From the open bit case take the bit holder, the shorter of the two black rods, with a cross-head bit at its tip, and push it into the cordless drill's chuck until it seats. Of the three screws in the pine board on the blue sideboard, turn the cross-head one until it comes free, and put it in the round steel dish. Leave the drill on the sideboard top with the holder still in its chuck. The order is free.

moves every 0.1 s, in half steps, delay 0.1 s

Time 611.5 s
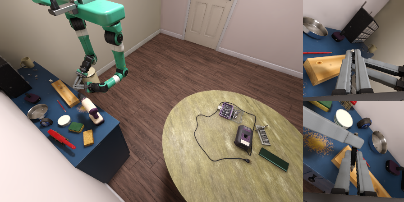C552 R346703447450559436418445514009e360696535 L347697443401508515504427568005e438696486

hold
L502500499500500500519
hold
hold
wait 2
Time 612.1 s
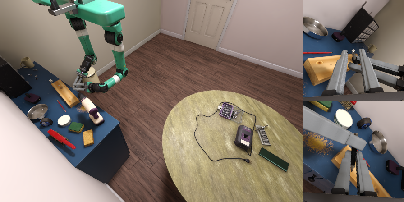C552 R346703447450558436418445514009e360696536 L347697443401508515504427568024e438696486

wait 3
L503500500
L522498498
L543496494500500500540
L558496489504498502540
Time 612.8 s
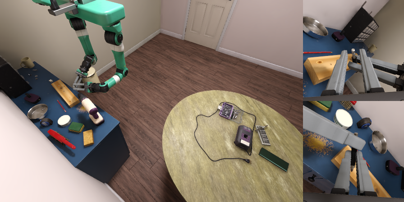C552 R346703447450558436418445514009e360696536 L349697443401508515504427568024e438696486

L561498487512496506540
L553502486523492510537
L547506485534488514500
L542508485539486517500
